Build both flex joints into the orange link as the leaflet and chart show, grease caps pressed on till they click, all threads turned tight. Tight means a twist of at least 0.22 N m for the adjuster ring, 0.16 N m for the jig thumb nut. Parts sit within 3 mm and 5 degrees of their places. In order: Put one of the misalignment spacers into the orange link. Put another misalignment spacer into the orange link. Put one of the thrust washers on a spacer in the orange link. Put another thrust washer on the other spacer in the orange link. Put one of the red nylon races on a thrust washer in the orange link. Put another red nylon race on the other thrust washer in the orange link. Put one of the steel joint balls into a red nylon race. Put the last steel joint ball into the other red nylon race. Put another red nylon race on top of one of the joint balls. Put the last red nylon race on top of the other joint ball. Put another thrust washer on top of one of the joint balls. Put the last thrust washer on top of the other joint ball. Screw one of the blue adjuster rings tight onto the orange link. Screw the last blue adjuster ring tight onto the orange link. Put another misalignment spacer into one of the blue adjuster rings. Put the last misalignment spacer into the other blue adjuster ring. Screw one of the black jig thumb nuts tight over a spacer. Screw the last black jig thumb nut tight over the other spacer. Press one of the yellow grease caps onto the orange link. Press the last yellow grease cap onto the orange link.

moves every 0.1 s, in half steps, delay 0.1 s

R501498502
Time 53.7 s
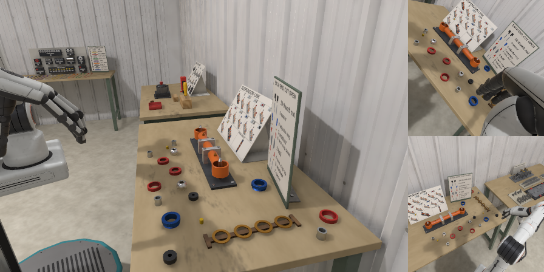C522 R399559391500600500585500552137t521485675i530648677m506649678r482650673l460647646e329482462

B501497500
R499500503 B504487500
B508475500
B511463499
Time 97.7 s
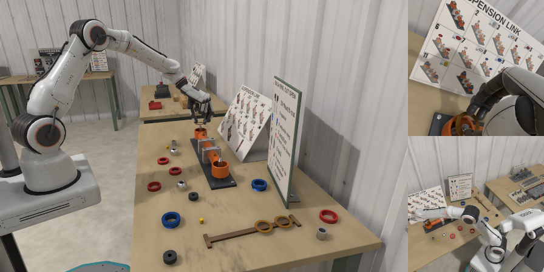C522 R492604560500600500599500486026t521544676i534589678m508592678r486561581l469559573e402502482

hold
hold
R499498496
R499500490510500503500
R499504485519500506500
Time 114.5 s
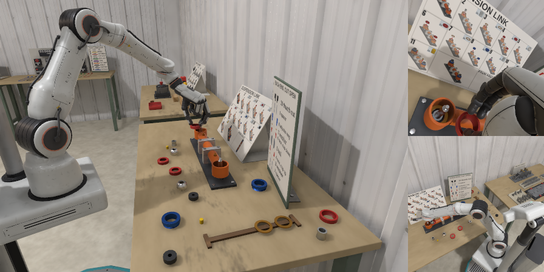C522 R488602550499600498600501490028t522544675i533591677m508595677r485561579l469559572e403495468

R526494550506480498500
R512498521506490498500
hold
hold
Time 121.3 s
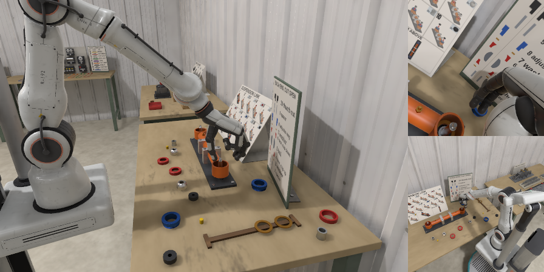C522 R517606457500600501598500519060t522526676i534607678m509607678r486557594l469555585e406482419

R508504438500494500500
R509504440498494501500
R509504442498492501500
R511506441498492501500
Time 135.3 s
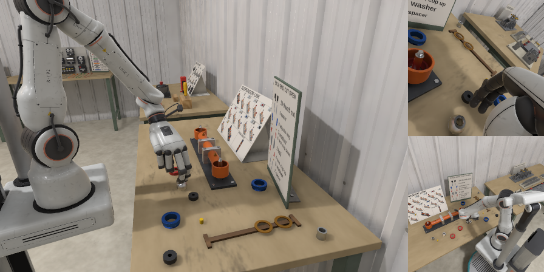C522 R471620454500600500553500415063t521524677i534608678m509608678r486557593l470555584e400482426

R509508501t500505500i500495500m500495500
R516516503t500505500i500495500m500495500
R518522502t500504500i500496500m500496500
R516528503t500501500i500499500m500498500
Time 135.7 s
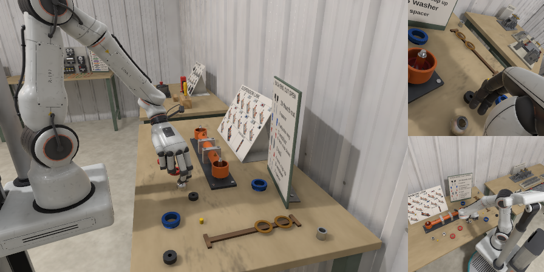C522 R473622455500600500553500415053t522529677i534603678m509603678r486557593l470555584e404483429

R509538501t500508499i500496500m500495499r500500498l501501498
R502544499t500501500i500499500m500499500r500500501l501500500
R497534499t500506499i500496499m500497499r500500499l500500499
R497518499t500498500i500501500m500502500r500500501l500500501
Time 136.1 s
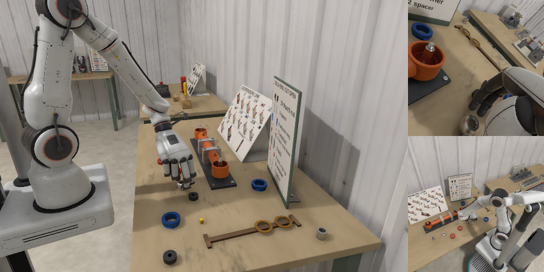C522 R475630455500600500553500415045t522534676i534600678m509599678r486557592l470556583e409485434

Rr500500501l500500501
R499500498
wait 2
Rt500504500i500495500m500496500
hold
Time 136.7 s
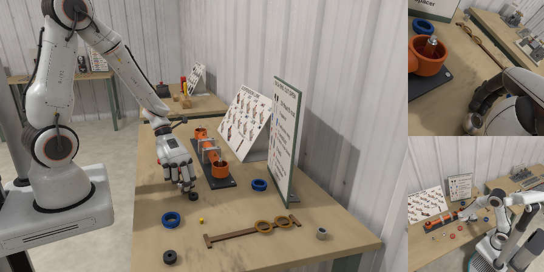C522 R475632456500600500553500415048t522532676i534601678m509601678r486557594l470555585e410486436

Ri500495500m500496500
Rt500503500i500495500m500496500
Ri500495500m500496500
Rt500503500i500495500m500496500
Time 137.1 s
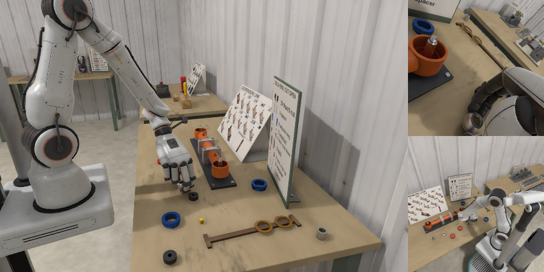C522 R475632456500600500553500415037t522537676i534594678m509595678r486557594l470555585e410486436

Rt500498500i500500499m500496500
Rt500502500i500497499m500499500
Rt500510498i499494499m500497499r500500497l500501497
Rt501516497i499492499m500495498r500500496l501500496
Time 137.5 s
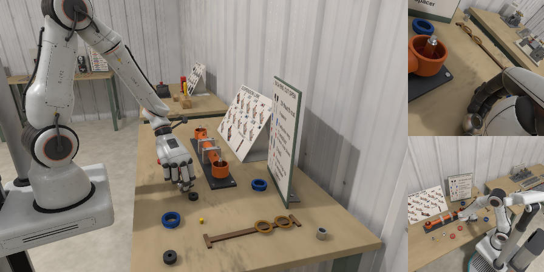C522 R475632455500600500553500415035t522536676i534592678m509593678r486557594l470555585e410486436

Ri499493498r500500496l501501496
Rt502516497i499491498m500493498r500500496l501501496
Rr500500496
Rt502516496r500501496l500501497
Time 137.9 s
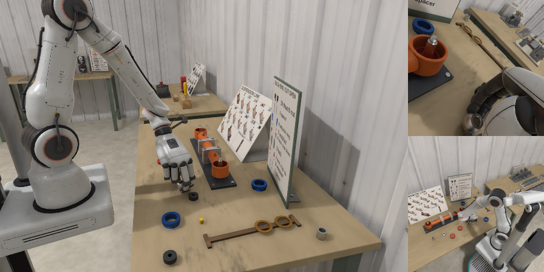C522 R475632456500600500553500415033t521538677i534591678m509593678r486557588l470557579e410486436

Rt502517496r500501496l500501497
R499490498i498491497m499492497r500501496l500501497
R501472497t502518496i498490497r499501496l500501497
R507452502500496500500r499501497l500501497
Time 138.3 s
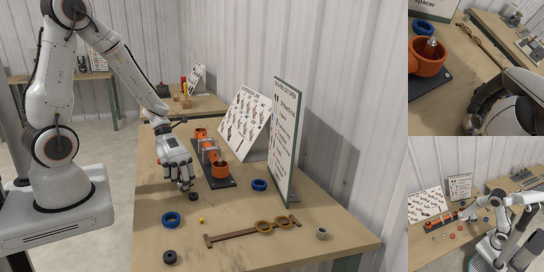C522 R475631455500600500553500415032t521538677i534591678m509592678r486558583l470558575e410486435

R518436504500490500500
R540432512500480500500r500502498
R566436520500466500500
R585440526500456500500
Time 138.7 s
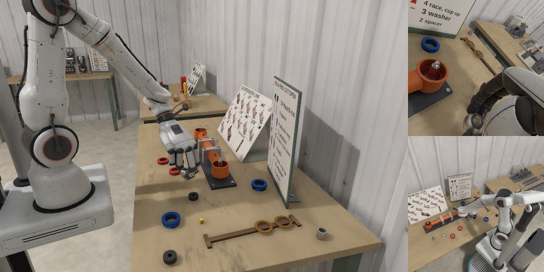C522 R481618458500600500563500422032t521538677i534591678m508592678r486560580l469559573e403483428

R592440527500452500500
R595444529502450499500
R592456527501450497500
R580474523501456496500
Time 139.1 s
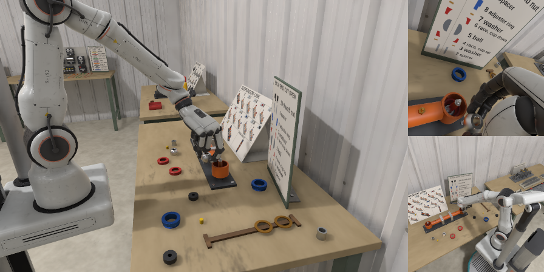C522 R504605464498600500589501455032t521538677i534591678m508592678r486560580l469559573e404482425

R556492516501470496500
R530502509503482497500
hold
hold
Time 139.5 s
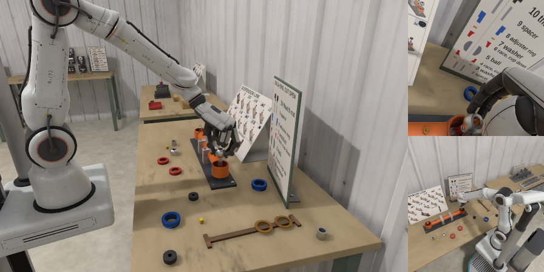C522 R512604467499600500595501469032t521538677i534591678m508592678r486560580l469559573e407483425

R497498499
hold
R498500501
R496504501
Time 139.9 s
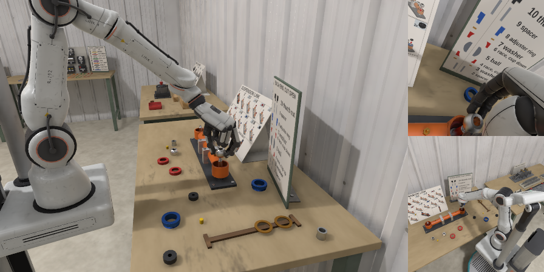C522 R512604467500600500595500469032t521538677i534591678m508592678r486560580l469559573e407483425

R496510499
R497518499
R499524498
R497526499
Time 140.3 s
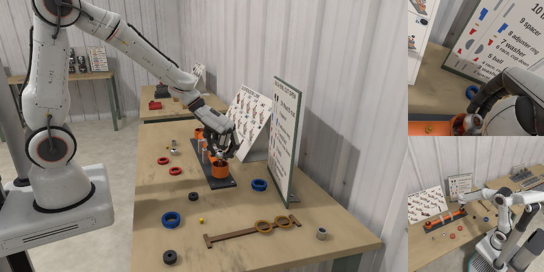C522 R512609467500600500595500469032t521538677i534591678m508592678r486560580l469559573e409484427

R497520499
R499512498
R499506498
hold
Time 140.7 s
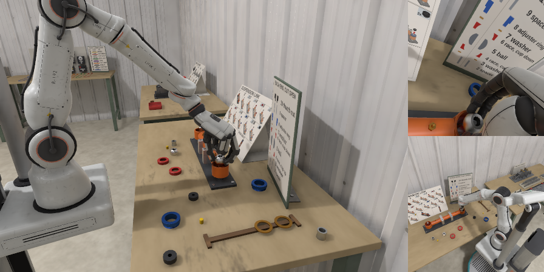C522 R512612467500600500595500469032t521538677i534591678m508592678r486560580l469559573e411484428

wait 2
R499498498t501509498i499495499m500496499
Rt500501500i500499500m500499500
Rt500499500i500501500m500501500
Rt500499500i500502500m500502500
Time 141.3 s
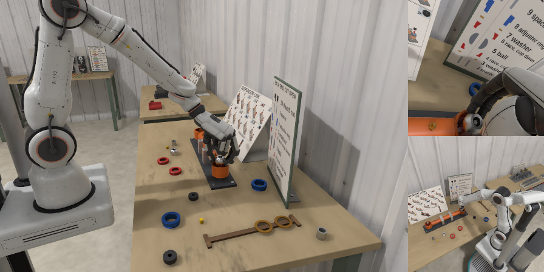C522 R512613467500600500595500469035t521536677i534592679m508593678r486560580l469559573e411484428

Rt500499500i500502500m500502500
R497496499t500496500i500507500m500505500r500499502l500499502
R497482499t500491500i500511500m500510500r500496505l500498505
R496466501t500489500i500513500m500512500r500498508
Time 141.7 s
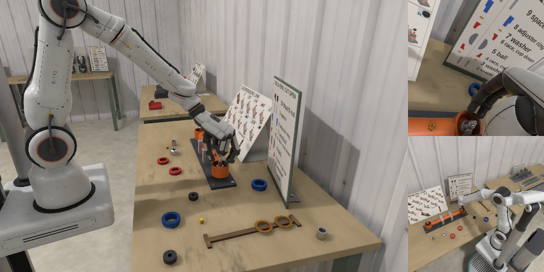C522 R512612467500600500595500469042t521534677i534597679m508597678r486559581l469558574e411484428

R491456510500498500500l501498507
R481460519498496501500r500500503l501499506
R462476538498492501500t500499500r500500503l501499506
R444492558500490500500r500500503l501500503
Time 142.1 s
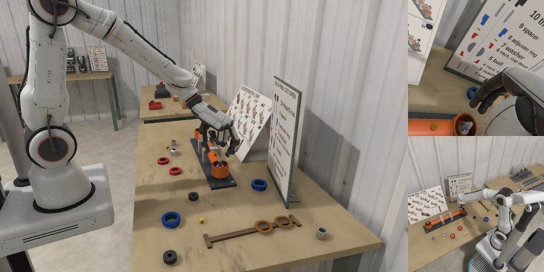C522 R507603472500600500596500472062t521524677i534608679m508608678r486557589l469556583e405483425

R429502571500488500500r500500503
R424504579501486502500r500500503
R421508582501484502500
R421510582501484502500
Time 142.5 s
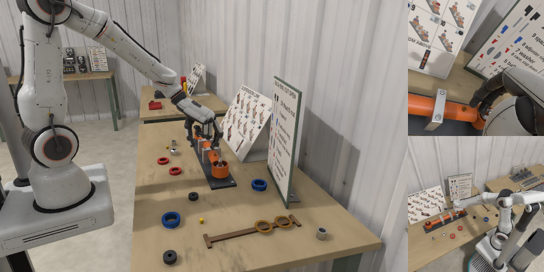C522 R491604490501600499598499482062t521524677i534608679m508608678r486557593l470556584e401482427

R422518580501486504500
R422528580501486504500r500500501
R424538579503484503500
R425542577503484503500
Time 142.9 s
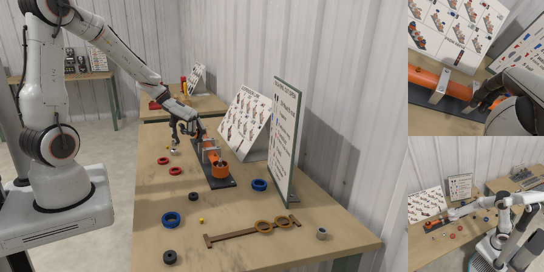C522 R474610507501600499600499493062t521524677i534608679m508608678r486557594l470556584e400483433

R428544574501486504500
R433542570501488502500
R450532551503490501500
R467520533503492503500
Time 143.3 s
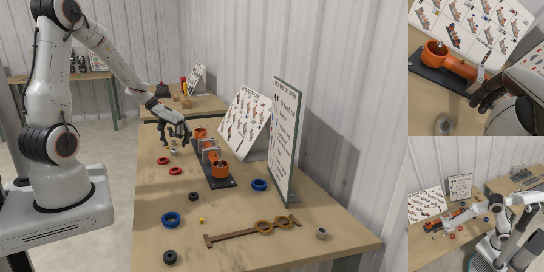C522 R460619522501600499600499501062t521524677i534608679m508608678r486557594l470556584e400487444

R486508513
hold
hold
hold
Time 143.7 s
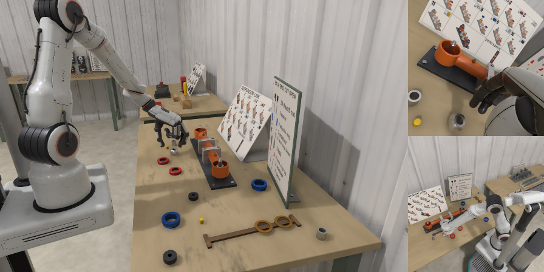C522 R458620524500600500600500503062t521524677i534608679m508608678r486557594l470556584e400487445

R503506508t500506500i500493500m501495500
R505514515
R506524517t500506500m500495500
R505530513t500504499i500497499m500498499r500500499
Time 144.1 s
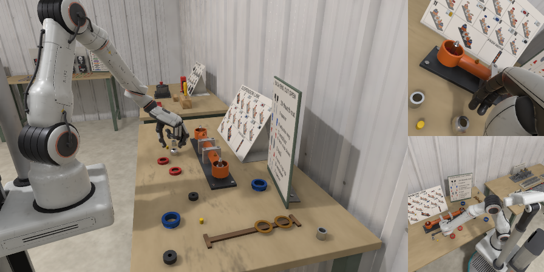C522 R459623527499600499600501503051t521530677i534601679m509603678r486557594l470556584e402489449

R503538508t501507499i499496499m500496499r500500497l500500498
R500542500t500501500i500501500m500499500r499500500l500500501
R499532496i500502500r500500501l500500501
R499518498t500497500
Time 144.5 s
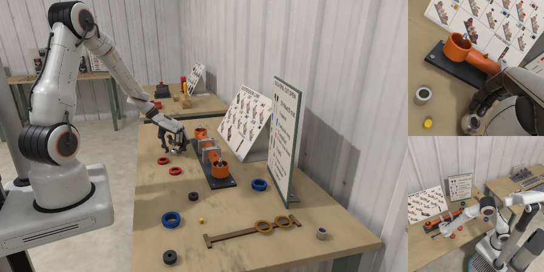C522 R459631528499600499600501503045t522534676i534600678m509600678r486557593l470556584e403491454

hold
Rt500499500
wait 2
Rt500505500i500496500m500495500
hold
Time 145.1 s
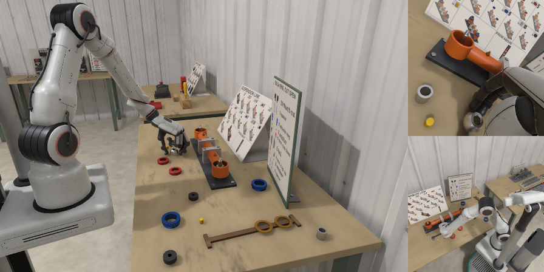C522 R459632529500600500600500503048t521532677i534601678m509601678r486557594l470556585e404492456

Rt500505500i500496500m500495500
Rt500504500i500496500m500495500
Rt500504500i500496500m500495500
Rt500504500i500496500m500500499
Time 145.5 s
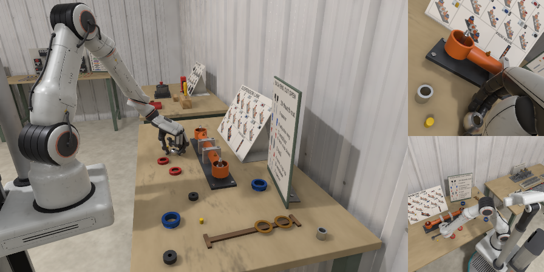C522 R459632529500600500600500503037t522537677i534596678m509595678r486557594l470556585e404492456

Rt499500500i500501500m500499500
Rt500506499i500498500m500496499r500500499l501500499
Rt501513497i499495499m500492498r500500496l501500496
Rt501518495i499492498m500491497
Rr500500496l501501496
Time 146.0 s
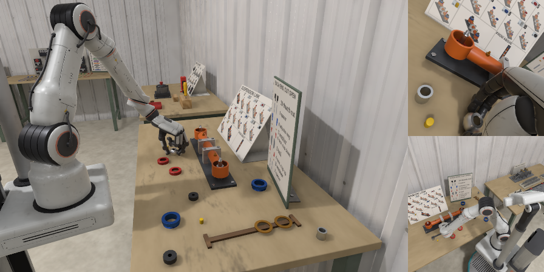C522 R459632529500600500600500503033t522539677i534594678m509593678r486557592l470556583e404492456

Rt501517496i499491498m499490497r500500496l501501496
Rr500500496
Rr499501496l500501497
Rr499501496l500501497
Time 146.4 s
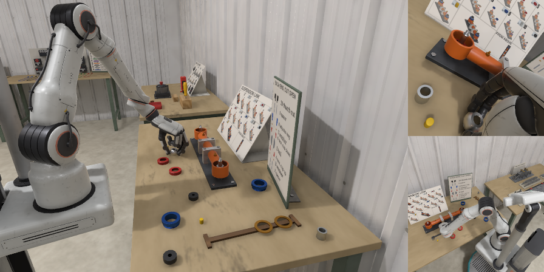C522 R459632529500600500600500503032t522540676i534593678m508592678r487557586l470557578e404492456

R499488498
R499468498i499492498r500501496l500501497
R508448506
R519436517
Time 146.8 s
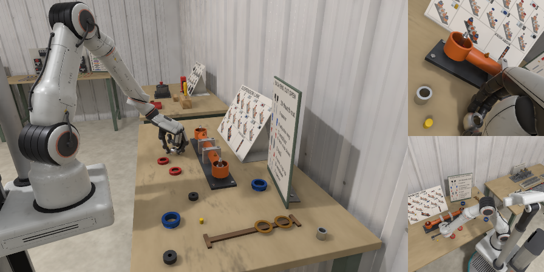C522 R460628529500600500600500503032t522540676i534593678m508592678r486558581l469559574e403491453

R538434536r499502499l500501499
R559438556
R575442569
R579444574r500502499
